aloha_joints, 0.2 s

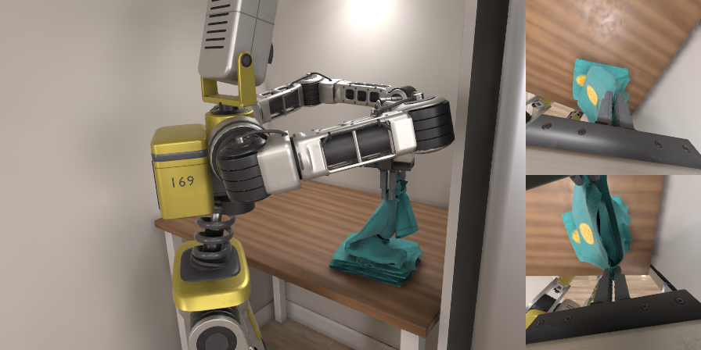R joints 101 9 -98 90 -80 83 -152, 416 31 1035, 1 2 -100, 79 -62 0, 6. L joints 101 31 -99 86 100 -87 -74, 497 136 1042, 0 0 -100, 79 -61 0, 7. Torso joints 462. Base. Camera -19 -893 1424, 13 94 -31, 99 -15 -6
[1.759, 0.536, -1.731, 1.494, 1.739, -1.519, -1.290, 0.06, 1.762, 0.163, -1.706, 1.574, -1.392, 1.450, -2.659, 0.06, 0.462, 0.000, 0.000, 0.000]

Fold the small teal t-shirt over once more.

[1.750, 0.535, -1.744, 1.496, 1.732, -1.501, -1.289, 0.07, 1.750, 0.161, -1.717, 1.576, -1.403, 1.436, -2.657, 0.04, 0.483, 0.000, 0.000, 0.000]
